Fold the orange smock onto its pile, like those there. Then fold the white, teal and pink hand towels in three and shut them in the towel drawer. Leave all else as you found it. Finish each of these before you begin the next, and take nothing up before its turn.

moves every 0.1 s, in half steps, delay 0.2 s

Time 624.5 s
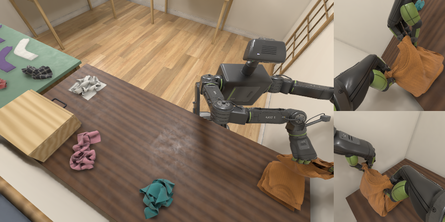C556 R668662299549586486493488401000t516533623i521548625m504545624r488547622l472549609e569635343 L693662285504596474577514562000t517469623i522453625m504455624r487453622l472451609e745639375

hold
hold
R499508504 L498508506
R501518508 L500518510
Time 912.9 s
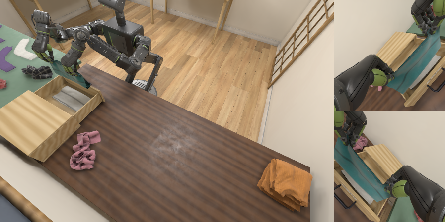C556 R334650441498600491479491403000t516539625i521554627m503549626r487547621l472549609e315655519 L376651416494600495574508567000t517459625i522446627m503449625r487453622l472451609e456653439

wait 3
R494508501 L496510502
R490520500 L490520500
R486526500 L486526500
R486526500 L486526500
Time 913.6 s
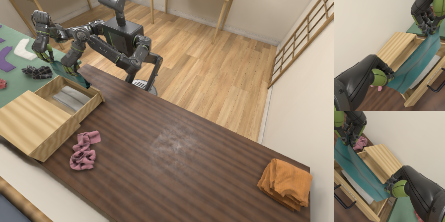C556 R334650441498600491479491403000t516539625i521554627m503549626r487547621l472549609e314656519 L376651416494600494574508567000t517459625i522446627m503449625r487453622l472451609e456653439

R488526499500498500500 L488526499
R491528499 L490528500499498502500
R494532501 L493532500
R497538500 L497536500500500500500
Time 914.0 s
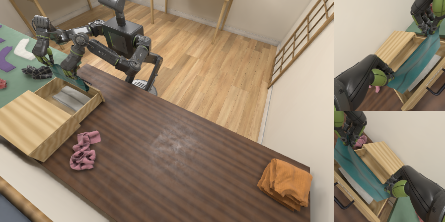C556 R331657440498600492479491403000t516539625i521554627m503549626r487547621l472549609e312660521 L373657416494600494574508567000t517459625i522446627m503449625r487453622l472451609e455657438

R499538502502500501500 L499540502
R502540501 L502540501501500498500
R503540502 L502540501
R500540503 L502540501
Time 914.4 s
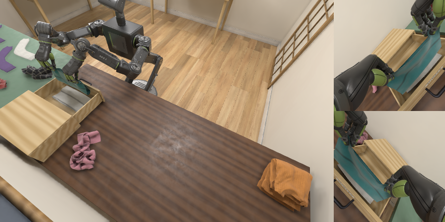C556 R329665440498600492480492402000t516539625i521554627m503549626r487547621l472549609e311666522 L372666416494600494574508567000t517459625i522446627m503449625r487453622l472451609e456662438

R500540500501500498500 L500540500
R500538497 L500538497501500498500
R497536493503500500500 L497534493502500497500
R494532491504500501500 L494532491502500497500
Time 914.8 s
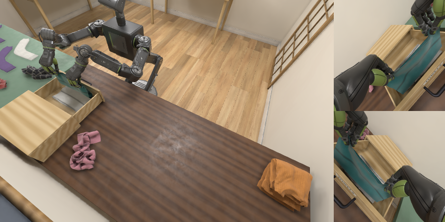C556 R329675439499600493480493402000t516539625i521554627m503549626r487547621l472549609e310673524 L372676415495600495574507567000t517459625i522446627m503449625r487453622l472451609e458669438

R492528487504500501500 L492530487504500498500
R492528484504500498500 L492528484504500498500
R491528481504500498500 L488526482502500497500
R488526479506500499500 L488524479503500495500
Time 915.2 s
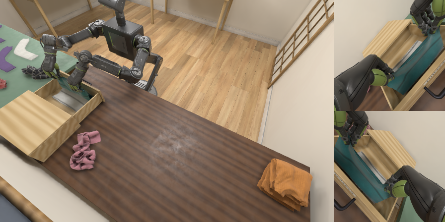C556 R328682437498600496480495402000t516539625i521554627m503549626r487547621l472549609e311675524 L370683413497600497574504567000t517459625i522446627m503449625r487453622l472451609e457671438

R486524478506500499500 L488524479503500495500
R487522476506500499500 L487524476502500497500
R488522479506500499500 L486524478502500497500
R488520479506500499500 L486522478503500495500
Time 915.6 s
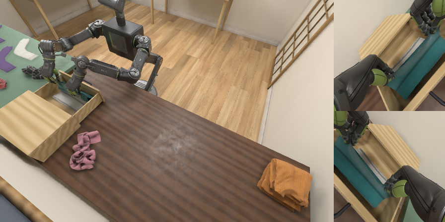C556 R325689432500600500480500402000t516539625i521554627m503549626r487547621l472549609e313676521 L367689408500600500574500567000t517459625i522446627m503449625r487453622l472451609e453673439

R488520479506500499500 L488520479503500495500
R488520479504500501500 L489520477503500495500
R488520479504500501500 L488520479505500496500
R488520479506500499500 L490520480504500498500
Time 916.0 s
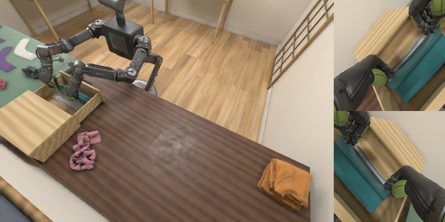C556 R322694427501600505480505402000t516539625i521554627m503549626r487547621l472549609e317676517 L365695403504600503574495567000t517459625i522446627m503449625r487453622l472451609e448672440

R490520480506500499500 L490518480502500497500
R491520481506500499500 L490518480503500495500
R490518483506500499500 L489518485
R492516487 L492518487502500497500
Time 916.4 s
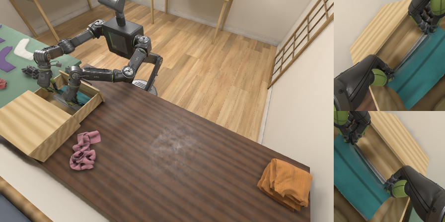C556 R320699422502600510480510403000t516539625i521554627m503549626r487547621l472549609e321674512 L362700398507600507574490567000t517459625i522446627m503449625r487453622l472451609e442671442

R494516488503500500500 L495518487502500497500
R494516488504500501500 L493514490502500497500
R496508495 L496508495
hold
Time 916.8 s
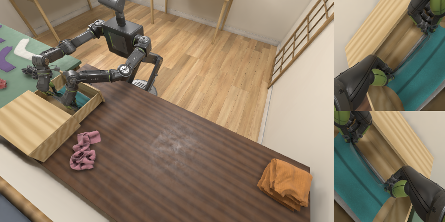C556 R318703419503599513480513403000t516539625i521554627m503549626r487547621l472549609e325673509 L360704395509599509573487567000t517459625i522446627m503449625r487453622l472451609e437670444

R500498503
L503498502
hold
hold
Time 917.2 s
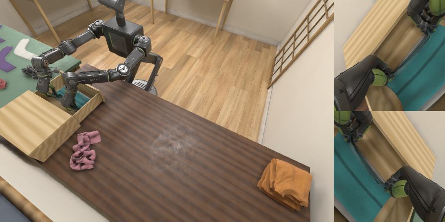C556 R317704418502599514480514403000t516539625i521554627m503549626r487547621l472549609e325673509 L359705394510599510573486566000t517459625i522446627m503449625r487453622l472451609e436670444

hold
R502496501494502501500 L500496500496500502500
R500496500492502501500t504537480i498477489m502491494r500504501l499503501 L500496500493500507500t503465480i497523489m502508495r500497500l499497500
R500496500489500502500t501513493i500497498m501506498r500512501l498513501 L500496500491500509500t500489494i499505497m501495499r499489501l498487501
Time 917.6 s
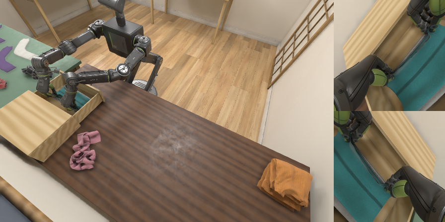C556 R317704418502599513480514403000t516539625i521554627m503549626r487547621l472549609e325673509 L359705394510599509573486567000t517459625i522446627m503449625r487453622l472451609e436670444

R503496500489500502500t499490499i500513499m500517499r499521501l499520501 L499496502494500508500t498513500i499487500m501484501r500479500l499480501
R500496500489500502500t499482500i500517500m499520500r500522501l500521500 L497496500494500508500t498520500i499483499m500481500r500479500l501480500e513504495
R500496500489500502500t498478501i499519499m499519500r501513499l501513499 L497496500491500509500t498524501i499481499m501482500
R501496498489500502500t499487501i500510499m500509500r501507499l501507499 L499496502491500509500t499513500i500490498m500491499l502493499
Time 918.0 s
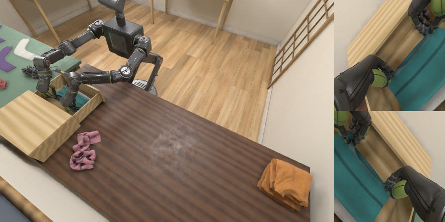C556 R317704417501600505479505402006t516538623i521559626m504559625r487561622l471563610e322676511 L359705394504600504574494567006t516461623i521441626m504440625r487439622l470436610e440673443

R501496498489500502500t500496500i500502499e490508510 L499498502493500507500t500504500i500498499m500498500r500498500
R501498498489500502500t500501500m500499500 L497496500494500508500i500502500
R500498500489500502500 L498496499494500508500t500499500
R500496500489500502500i500499500 L498496499491500509500t500499500m500501500
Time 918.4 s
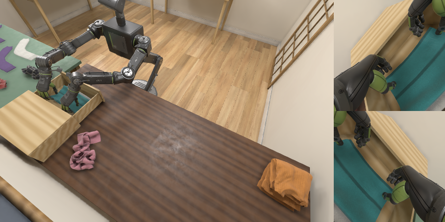C556 R317704416499600496479496402036t515521624i521572625m504572625r488572622l472574609e319679515 L358704393498600498574503567036t515479624i521428625m504428625r487429622l473426609e444675442

R501496498492500501500 L499496502493500507500
R500498500494500501500 L500496503497500505500
L502498501
hold
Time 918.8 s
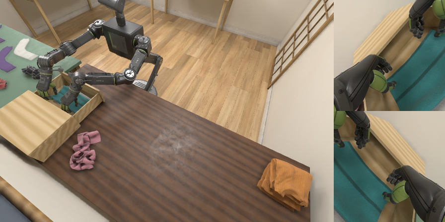C556 R317703416498599490479490403034t515522624i521571625m504571625r488572622l472574609e318681517 L357704393493600493574510567035t515478624i521429625m504428625r487429622l473426609e446677441

hold
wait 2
R500500497494500501500 L498500499495500504500
R499502494489500502500 L495502494491500509500
R497502493488500503500 L495504494490500510500
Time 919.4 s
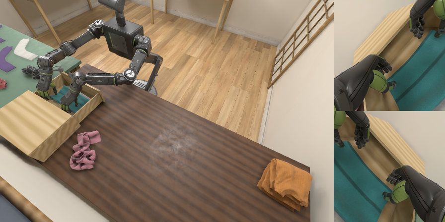C556 R316704416498599489479489403034t515522624i521571625m504571625r488572622l472574609e318681517 L357704393492599493574510567035t515478624i521429625m504428625r487429622l473426609e447678441

R500500493488498503500 L496502495490500510500
R499498494488498503500 L498498496490500510500
R498494499490500503500 L500494497494500508500
R499494502494500501500 L500494500497500505500
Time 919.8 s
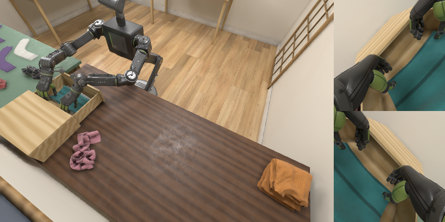C556 R316704414496598481480481404034t515522624i521571625m504571625r488572622l472574609e317684519 L355705391486598486573520566035t515478624i521429625m504429625r487429622l473426609e449681441

R502496501497500500500 Lr500499500
Lr500498499
Lr500497499
R503494502 L500492503
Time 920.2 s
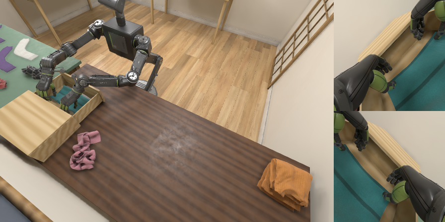C556 R315704413495597476480476405034t515522624i521571625m504571625r488572622l472574609e316686520 L355705390482597483572524565035t515478624i521429625m504429625r487430622l473426609e451682441

R506480509503500500500 L506476509501500498500r500496500
R508464516504500498500 L510456517502502497500r500496501
R511454523504500498500 L512448521502502497500
R513454524506500499500 L513454524502500497500r500500501
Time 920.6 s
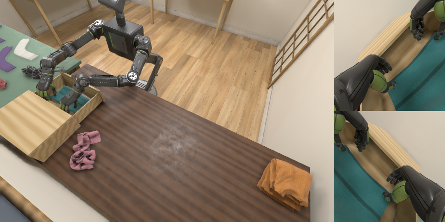C556 R316702413495597477481476405034t515522624i521571625m504571625r488572622l472574609e316685520 L355704391482597484572524566035t515478624i521429625m504429625r488429621l473426609e451682441

R514454525 L516454526502500497500r500502500
R517454527503500500500e489476505 L516454529502500497500
R518452530503500500500 L518454530502500497500
R517452532504500501500 L517452532502500497500e511474495
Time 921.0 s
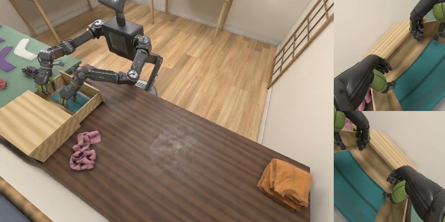C556 R319692419496598480480480404034t515522624i521571625m504571625r488572622l472574609e314680521 L358692396485598486573521565035t515478624i521429625m504429625r488428622l473426609e453676439

R517454532 L519454531504500498500
R518454530504500498500 L519454531504500498500
R519456531 L518458533
R520460534 L520460534
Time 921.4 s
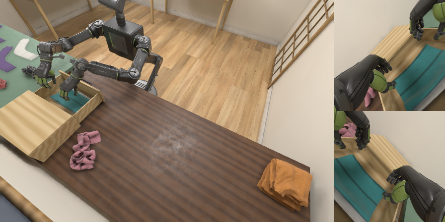C556 R322683425496598482480482404034t515522624i521571625m504571625r488572622l472574609e312676522 L361684402486598487573519566035t515478624i521429625m504429625r488428622l473426609e454672438

R520462534 L520462534
R520462534 L520462534
R520464534 L520464534
R518468533 L518468533
